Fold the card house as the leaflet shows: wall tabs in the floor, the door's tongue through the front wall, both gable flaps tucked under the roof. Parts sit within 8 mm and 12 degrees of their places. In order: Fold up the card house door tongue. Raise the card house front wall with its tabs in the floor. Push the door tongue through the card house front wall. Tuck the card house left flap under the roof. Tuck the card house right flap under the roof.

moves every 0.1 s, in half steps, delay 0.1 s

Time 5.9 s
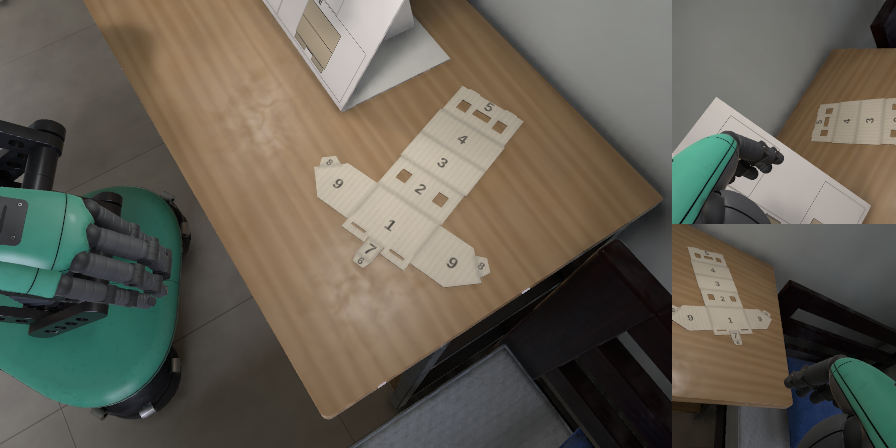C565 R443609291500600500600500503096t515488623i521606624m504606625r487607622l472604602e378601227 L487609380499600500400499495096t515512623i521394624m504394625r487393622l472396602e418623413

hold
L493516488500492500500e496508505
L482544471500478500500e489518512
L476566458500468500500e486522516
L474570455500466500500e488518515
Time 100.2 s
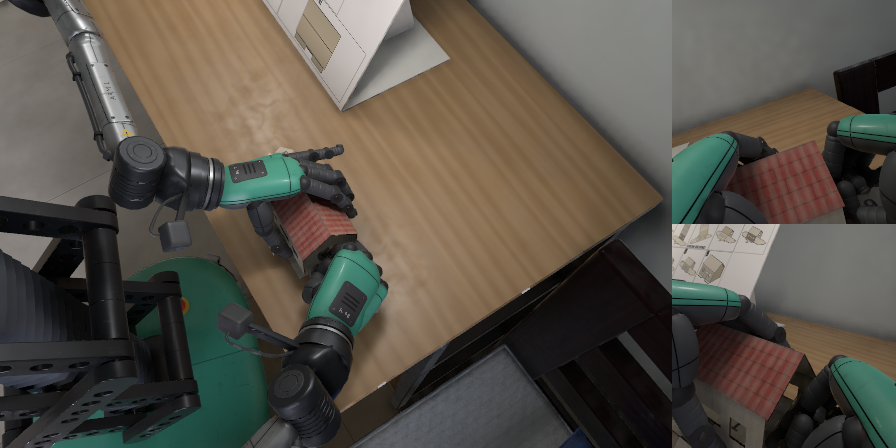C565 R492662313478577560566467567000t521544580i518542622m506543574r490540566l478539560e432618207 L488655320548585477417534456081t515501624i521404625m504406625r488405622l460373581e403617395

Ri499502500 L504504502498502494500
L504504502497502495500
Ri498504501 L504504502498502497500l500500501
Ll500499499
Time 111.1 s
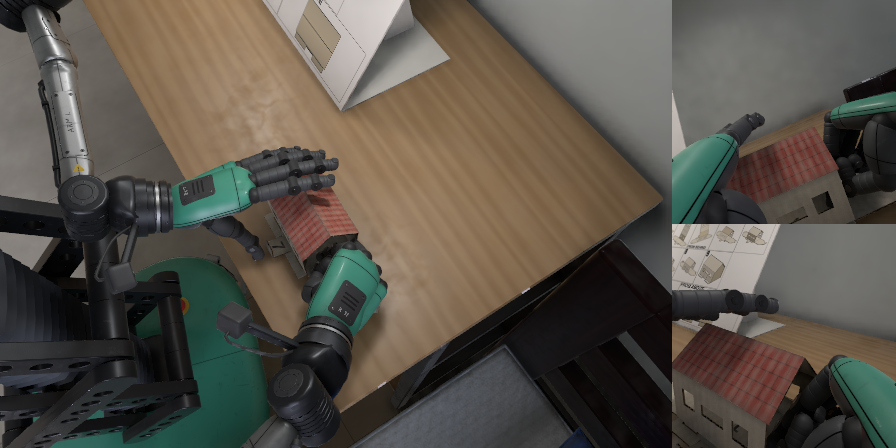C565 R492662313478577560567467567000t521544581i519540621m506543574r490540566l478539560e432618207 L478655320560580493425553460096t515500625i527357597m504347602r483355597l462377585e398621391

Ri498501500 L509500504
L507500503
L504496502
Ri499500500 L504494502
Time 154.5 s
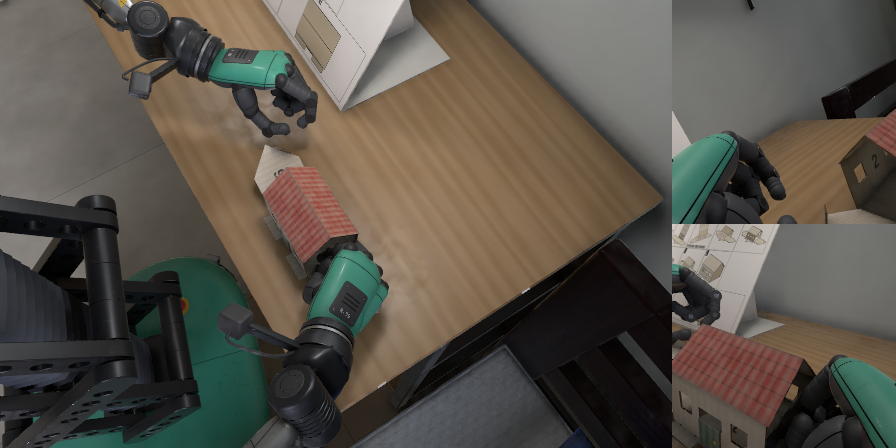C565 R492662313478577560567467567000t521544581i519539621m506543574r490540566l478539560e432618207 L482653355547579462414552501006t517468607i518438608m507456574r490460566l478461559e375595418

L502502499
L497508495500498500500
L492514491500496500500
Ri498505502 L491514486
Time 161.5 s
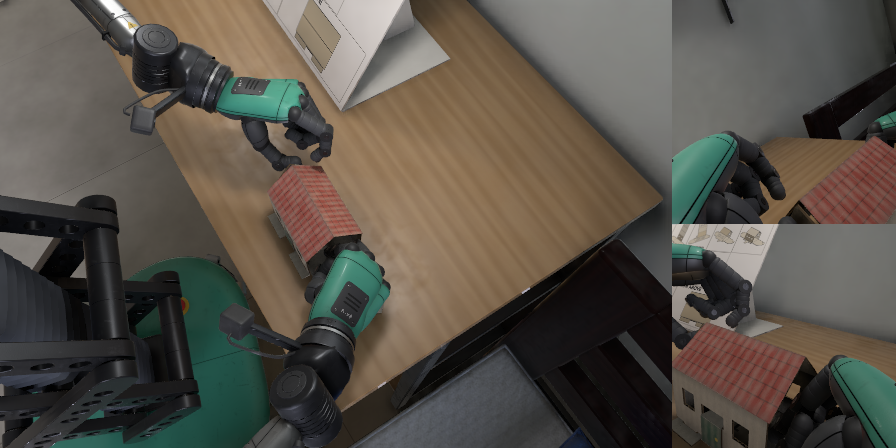C565 R493662313479577561567466566000t521544581i517547624m506543574r490540566l478539560e432618207 L487647339548579462414552501006t517469606i518438608m507456574r490460566l478461559e384601415

R493518497i502488495 Lt501499500
Lt501499500
Ri501490496 L498500494e506496501
Ri499490495 L495500492e504498500
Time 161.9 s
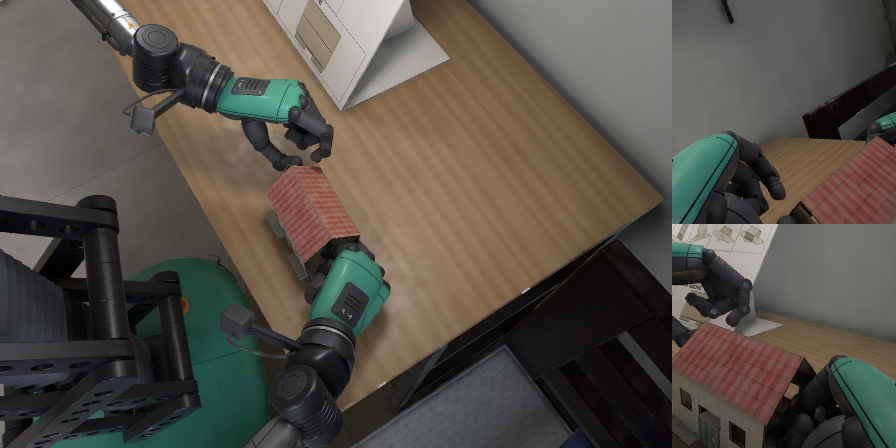C565 R493662313479577560567466566000t521544581i521544623m506543574r490540566l478539560e432618207 L487647339548579462414552501006t517468606i518438608m507456574r490460566l478461559e385601415

R493514500 L494502490
R494516499i498495497 L494502490
Ri500493497 Lt502499500
Ri499495498m500501500
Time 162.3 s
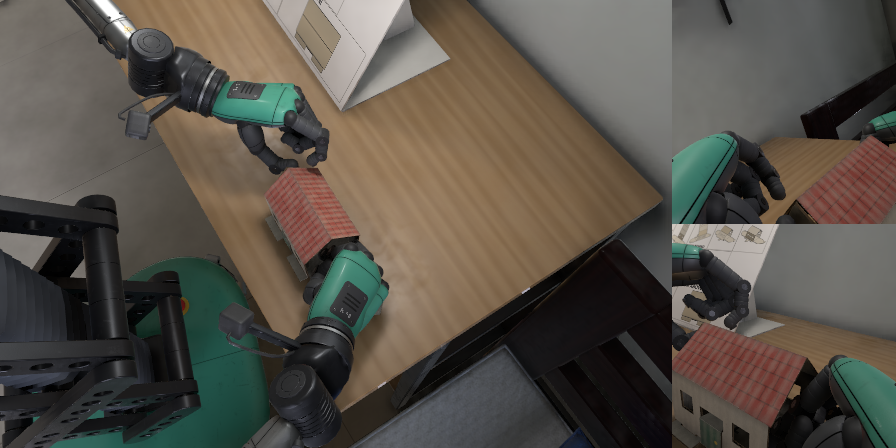C565 R492662313478577561567466567000t521543581i519543623m506543574r490540566l478539560e432618207 L486647337548579462415552501005t516468606i518438608m507456574r490460566l478461559e385601414

R494518499 L503502498
R494514499i496497498 Lt502500501
Ri499497499
Ri498499499 L503502501
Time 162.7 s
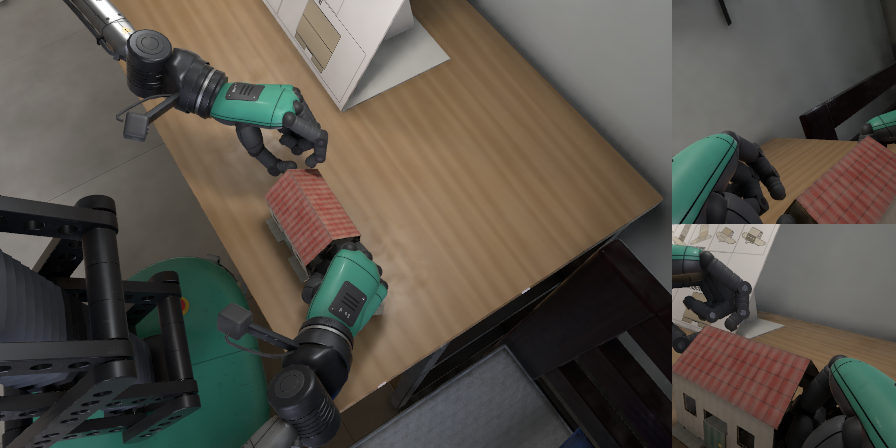C565 R492662313478577560567466567000t521543581i518543623m506544574r490540566l478539560e432618207 L485647337548579462415552501005t518467606i518438608m507456574r490460566l478461559e385601414

R500514496 L496500509500496500500
R498508497i498500500 L490500521498494501500
R501498497i497500500 L483500537498492504500
R505488490 L481496545493490504500t499500500
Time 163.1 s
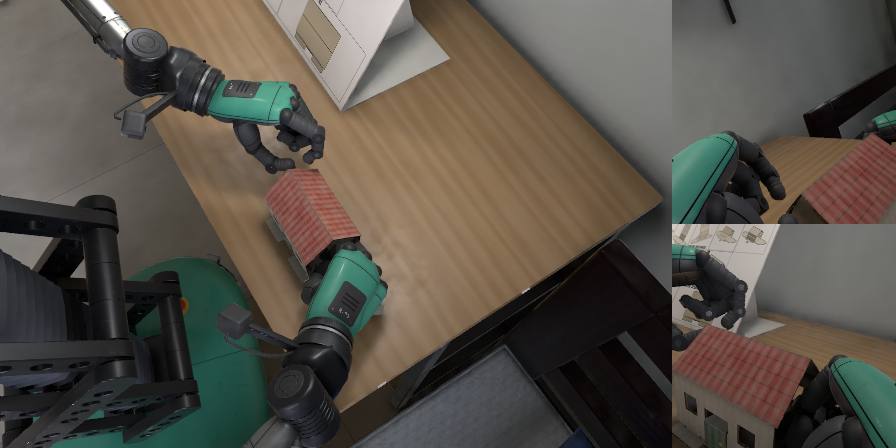C565 R492662313478577560567467567000t521543581i518545623m506544574r490540566l478539560e432617207 L483647341548579463414551497005t518467607i518438608m507456574r490460566l478461559e381599416

R519472459498496501500i498498499 L479490534486484509500
R531464433496498500500i499501500 L478482518480478513500
R529470437490510499500i499502501 L478478509476476515500
R516480462486524500500i499503501 L478480507477476517500
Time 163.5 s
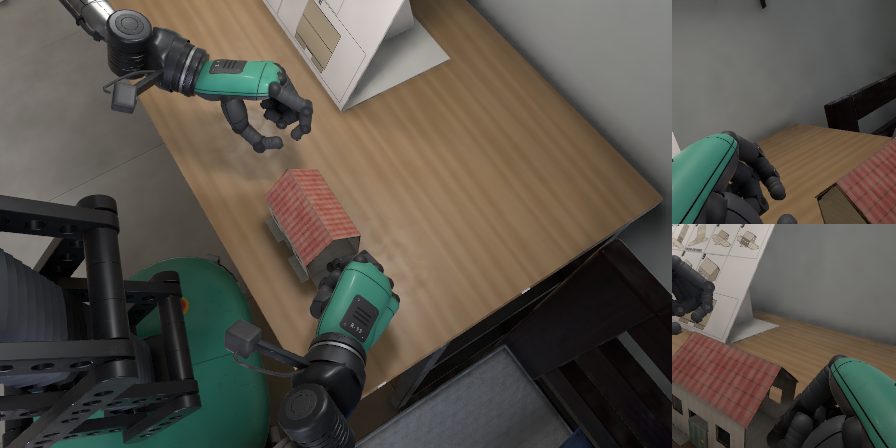C565 R497656303478579558567469568000t521544581i518545623m506544574r490540566l478539560e433611200 L480645346548578460412544481005t518467607i518438608m507456574r490460566l478461559e376594418

R505486482484532501500 L478480507477476517500
R500488493486534500500 L479480508476476515500
R501492497487536499500i500501500 L479480508476476515500
R502492496485536498500 L481480507478478514500e498482508
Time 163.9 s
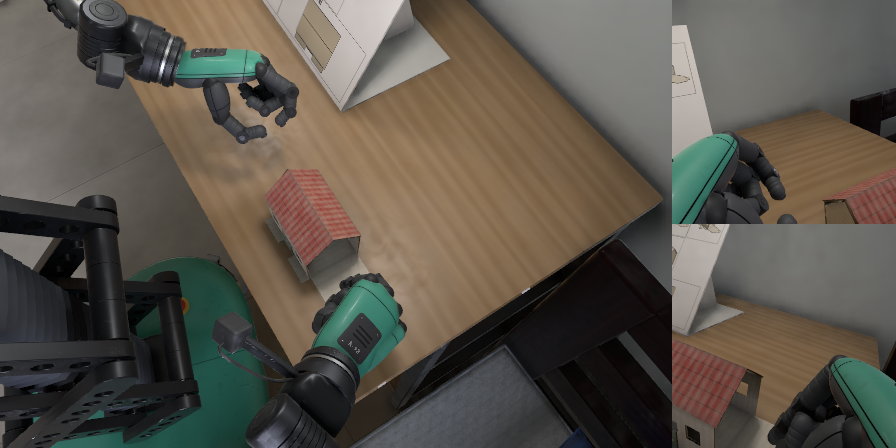C565 R498654299491585552580475554000t521544581i517547624m506544574r490540566l478539560e429610197 L475640347547576455413529460005t518467607i518438608m507456574r490460566l478461559e374591419

R504494495485536498500 L488488503486486509500
R504496495485538498500i500498500
R503496498483538499500
R503496498483536499500i500499500
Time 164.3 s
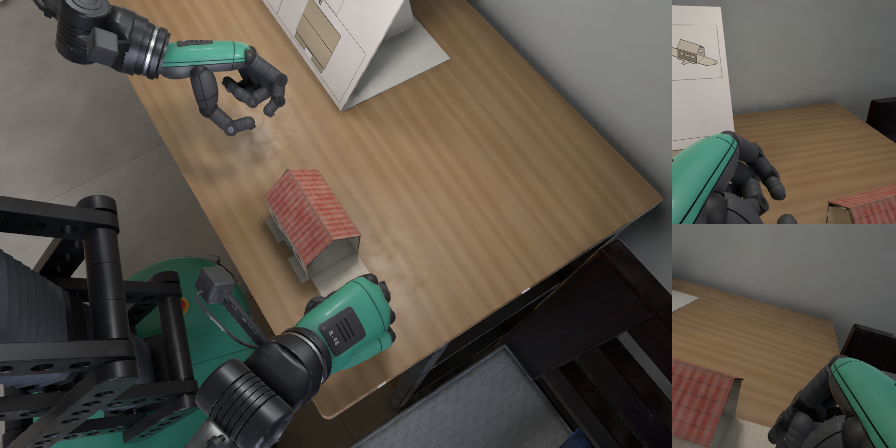C565 R500652298506590542593479531000t521544581i517547624m506544574r490540566l478539560e416621208 L473638348547575452416521450005t518467607i518438608m507456574r490460566l478461559e374590420

R502496499483536499500i500501501
R501496497484536501500
R502494499486536500500
R502496499486534500500
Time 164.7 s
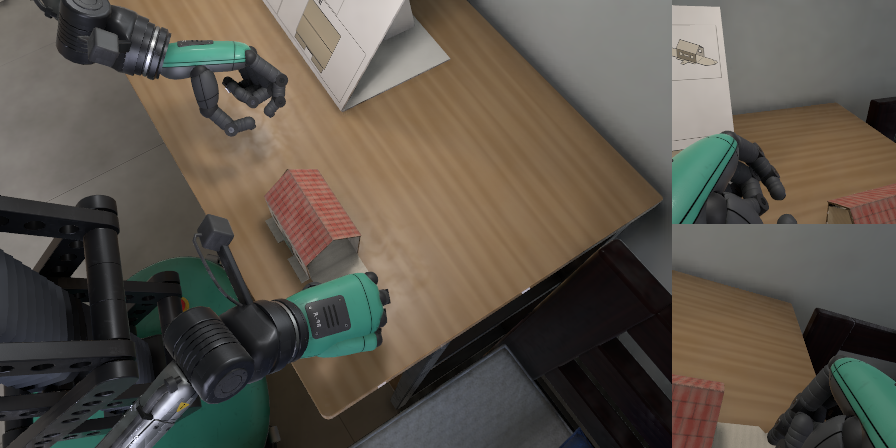C565 R500651297515594531598481511000t521544581i518546624m506544574r490540566l478539560e409628222 L473638348547575452416521451005t518467607i518438608m507456574r490460566l478461559e374590420

R501498502490520499500
hold
hold
hold
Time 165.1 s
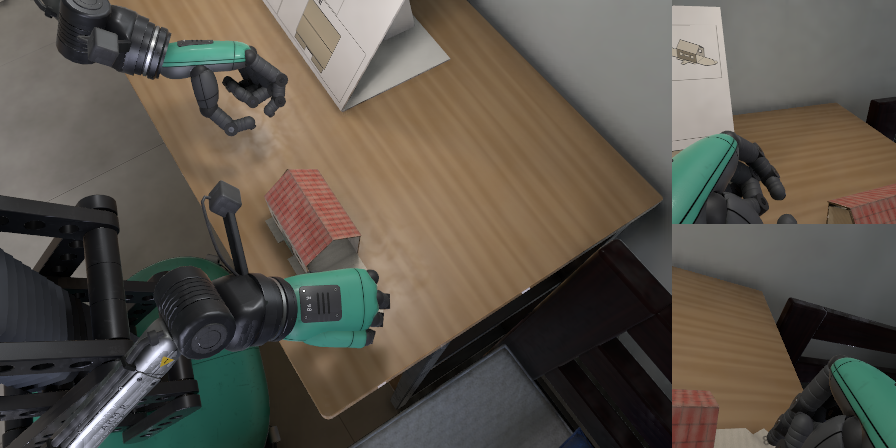C565 R501651297519595524598480500000t521544581i518546624m506544574r490540566l478539560e407630227 L473638348547575452416521451005t518467607i518438608m507456574r490460566l478461559e374590420

hold
hold
R498502501 L498498501
hold
hold
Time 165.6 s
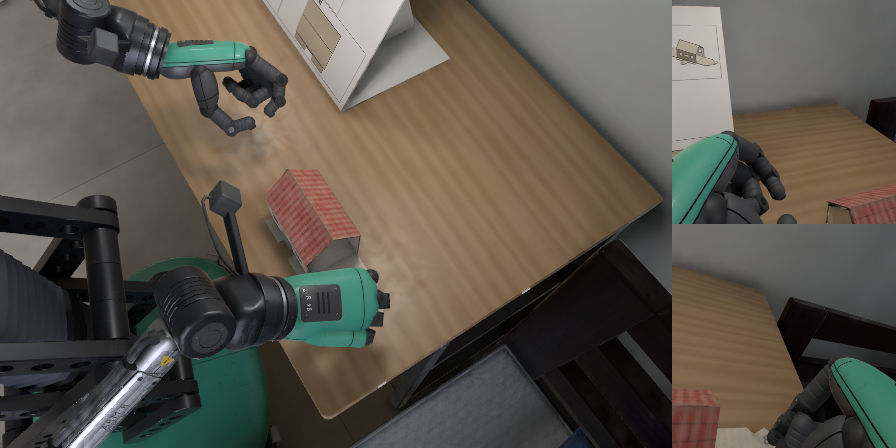C565 R501651297519595524598481501000t521544581i518546624m506544574r490540566l478539560e407630227 L473638348547575452416521451005t518467607i518438608m507456574r490460566l478461559e374590420

hold
Lt500502502i500498503m500500502
Lt500510510i498489512m499501512r500500503l501501501
Lt500523517i499473517m498487534r499500526l501503516
Lt500535514i500465511m497457546r496469552l499488540
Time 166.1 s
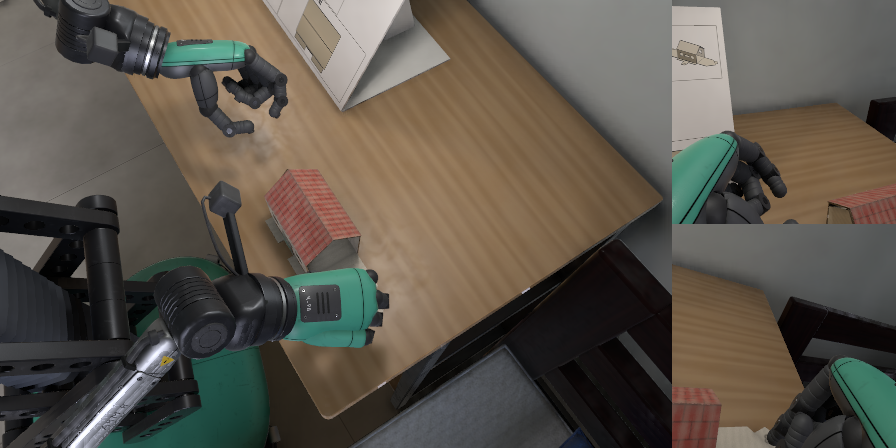C565 R501651297519595524598481501000t521544581i518546624m506544574r490540566l478539560e407630227 L473638348547575452416521451024t518479618i516423622m505456591r490462575l479463564e374590420

Lt500533505i504471502m498446534r497444549l493454545
Lt498521499i503488500m500458514r498437524l493439524
Li503494499m501476501r501467503l494451501
Lt498503499m500488500r501485498l499479494
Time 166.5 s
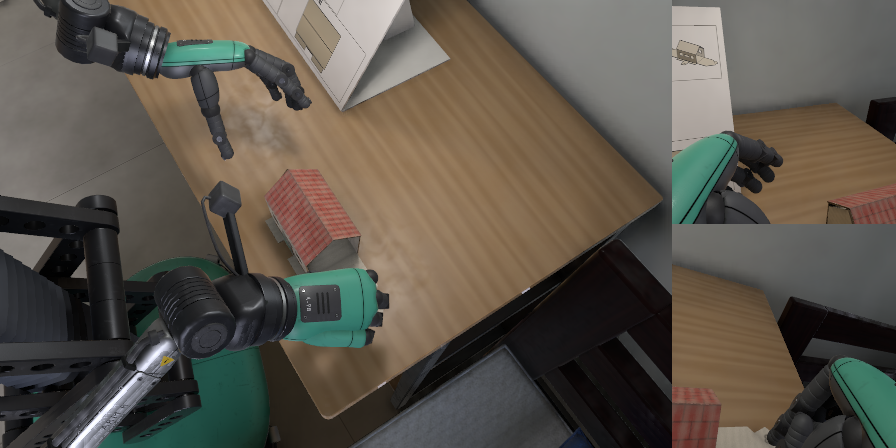C565 R501651297519595524598481501000t521544581i518546624m506544574r490540566l478539560e407630227 L473638348547575452416521451096t516512623i520396625m504399626r487399623l472404606e374590420

Lm500494500r500494499l500494497
Li501500500l500496498
Rt500501503i499505502
Rt499499517i497521504
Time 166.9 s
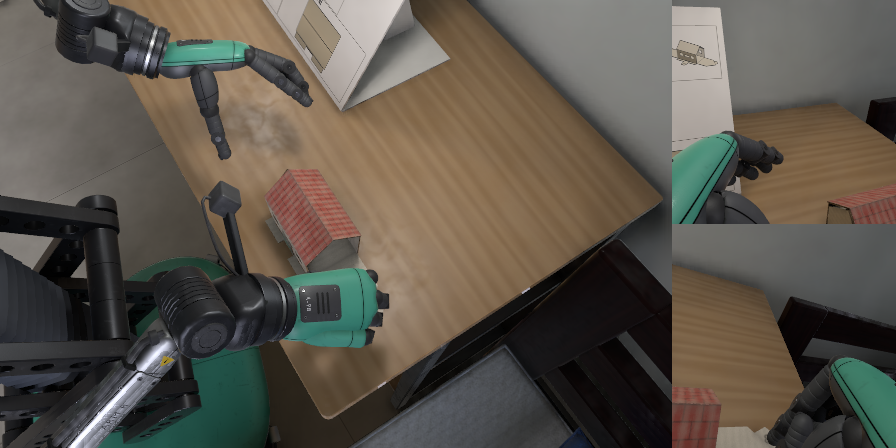C565 R501651297519595524598481501000t521544581i517548625m506544574r490540566l478539560e407630227 L473638348547575452416521451096t515512623i521394624m504394626r487393622l471396602e374590420

Rt497481538i497540504
Rt495452538i499548498l501500500
Rt496450522i500537495
hold
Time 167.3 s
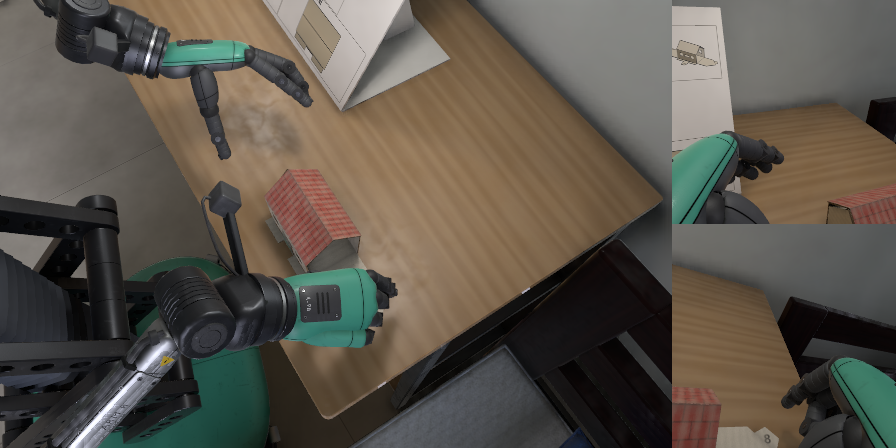C565 R501651297519595524598481501060t516498625i515602625m506544574r490540566l478539560e407630227 L473638348547575452416521451096t515512623i521394624m504394626r487393622l472396602e374590420

Rt499486498
Rt499493499
hold
hold
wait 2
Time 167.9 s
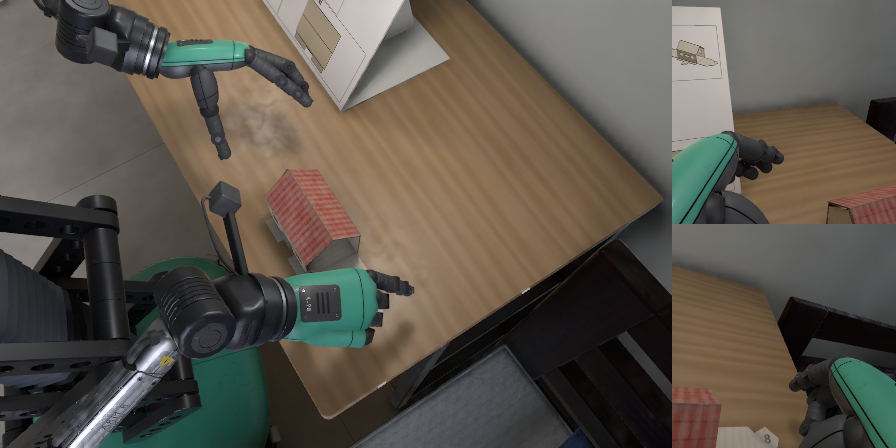C565 R501651297519595524598481501072t515488623i515606623m506544574r490540566l478539560e407630227 L473638348547575452416521451096t515512623i521394624m504394626r487393622l472396602e374590420

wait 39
R503504501499504503500t500507502i500494502 L508504486497500502500t500493502i500505502m500502500r500502500l500501501
R504506502499508506500t500512502i500487502 L516510473492500503500t500492502i500507502m500505500r500505500l501503502
R507508503498510508500t500515500i500483497 L519512467490502504500t500494501i500506501
R506508501498510508500t500511497i500488495 L519512467490502504500m500504500r500504500l500504502
